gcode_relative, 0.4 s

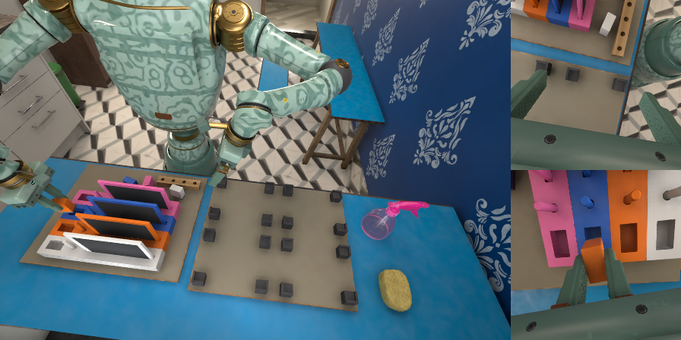R 496 -193 108, -4 18 -98, 99 13 -2, 21. L 385 246 231, 0 -41 -91, -100 -1 0, 110. Base. Camera 775 354 724, -62 -1 -79, -10 99 7

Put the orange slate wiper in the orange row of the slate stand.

T1 G91 G1 X39.2 Y11.3 Z-7.1 A-0.2 B0.1 C-6.5 S16.9
